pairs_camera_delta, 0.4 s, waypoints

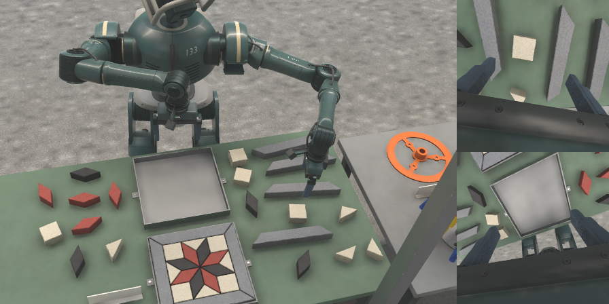R -152 -48 1645, -6 65 76, -100 2 -10, 110. L 254 92 1803, -15 66 74, 6 -74 67, 110. Base. Camera 1584, 6 -65 -76

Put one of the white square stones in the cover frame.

R: position x=+0 y=+0 z=+0 | L: position x=-10 y=+26 z=-6 rotation rx=+1.4 ry=+2.1 rz=-5.9
